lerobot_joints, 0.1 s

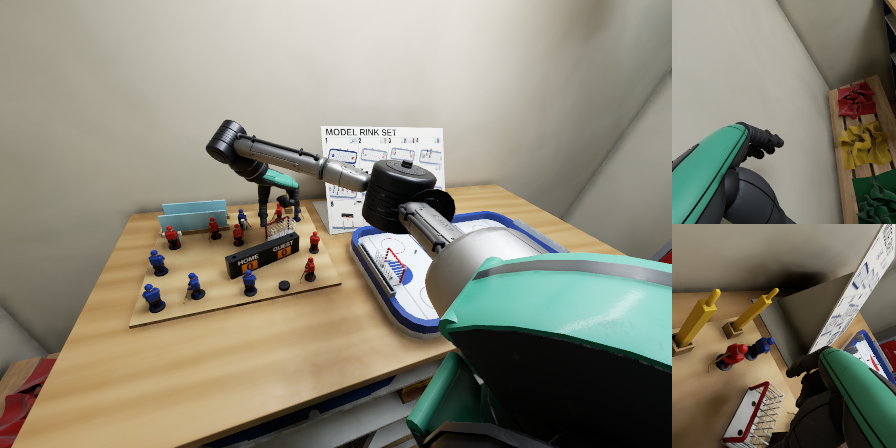R joints 92 41 -81 67 50 -114 104, 582 -382 83, -16 -1 -99, 1 -100 1, 62, tips 15 -6 124, 15 99 125, 6 43 74, -10 40 66, -21 39 60. L joints -35 61 86 126 89 -97 7, 314 463 233, 0 0 -100, -100 0 0, 96, tips 15 12 123, 21 -106 124, 4 -106 125, -13 -107 122, -28 -104 102. Torso joints 229. Base. Head -46 29. Camera 127 -65 439, 54 -63 -56, -71 -70 10
{"right_j1.pos": 91.8, "right_j2.pos": 41.0, "right_j3.pos": -80.8, "right_j4.pos": 67.2, "right_j5.pos": 50.4, "right_j6.pos": -114.5, "right_j7.pos": 103.8, "right_grip.pos": 65, "right_thumb_x.pos": 15.0, "right_thumb_y.pos": -5.8, "right_thumb_z.pos": 124.5, "right_index_x.pos": 15.1, "right_index_y.pos": 99.5, "right_index_z.pos": 125.4, "right_middle_x.pos": 6.1, "right_middle_y.pos": 43.1, "right_middle_z.pos": 73.7, "right_ring_x.pos": -9.5, "right_ring_y.pos": 40.2, "right_ring_z.pos": 66.0, "right_little_x.pos": -21.4, "right_little_y.pos": 38.6, "right_little_z.pos": 59.9, "left_j1.pos": -34.9, "left_j2.pos": 60.8, "left_j3.pos": 86.4, "left_j4.pos": 126.5, "left_j5.pos": 89.2, "left_j6.pos": -97.0, "left_j7.pos": 7.4, "left_grip.pos": 100, "left_thumb_x.pos": 15.0, "left_thumb_y.pos": 12.0, "left_thumb_z.pos": 123.1, "left_index_x.pos": 21.1, "left_index_y.pos": -105.7, "left_index_z.pos": 124.2, "left_middle_x.pos": 4.0, "left_middle_y.pos": -106.2, "left_middle_z.pos": 125.3, "left_ring_x.pos": -12.5, "left_ring_y.pos": -106.9, "left_ring_z.pos": 121.5, "left_little_x.pos": -28.2, "left_little_y.pos": -104.4, "left_little_z.pos": 102.2, "t1.pos": 229.5, "forward.pos": 0.0, "left.pos": 0.0, "turn_left.pos": 0.0, "pan.pos": -45.8, "tilt.pos": 28.7}

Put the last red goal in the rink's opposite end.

{"right_j1.pos": 91.3, "right_j2.pos": 40.6, "right_j3.pos": -80.7, "right_j4.pos": 66.8, "right_j5.pos": 50.6, "right_j6.pos": -114.3, "right_j7.pos": 103.9, "right_grip.pos": 64, "right_thumb_x.pos": 15.2, "right_thumb_y.pos": -5.4, "right_thumb_z.pos": 124.4, "right_index_x.pos": 15.2, "right_index_y.pos": 98.9, "right_index_z.pos": 125.3, "right_middle_x.pos": 6.1, "right_middle_y.pos": 43.4, "right_middle_z.pos": 73.3, "right_ring_x.pos": -9.6, "right_ring_y.pos": 40.2, "right_ring_z.pos": 65.9, "right_little_x.pos": -21.2, "right_little_y.pos": 38.6, "right_little_z.pos": 60.0, "left_j1.pos": -34.9, "left_j2.pos": 60.8, "left_j3.pos": 86.4, "left_j4.pos": 126.5, "left_j5.pos": 89.2, "left_j6.pos": -97.0, "left_j7.pos": 7.4, "left_grip.pos": 100, "left_thumb_x.pos": 15.0, "left_thumb_y.pos": 12.0, "left_thumb_z.pos": 123.1, "left_index_x.pos": 21.1, "left_index_y.pos": -105.7, "left_index_z.pos": 124.2, "left_middle_x.pos": 4.0, "left_middle_y.pos": -106.2, "left_middle_z.pos": 125.3, "left_ring_x.pos": -12.5, "left_ring_y.pos": -106.9, "left_ring_z.pos": 121.5, "left_little_x.pos": -28.2, "left_little_y.pos": -104.4, "left_little_z.pos": 102.2, "t1.pos": 229.5, "forward.pos": 0.1, "left.pos": 0.1, "turn_left.pos": 0.0, "pan.pos": -45.6, "tilt.pos": 28.6}
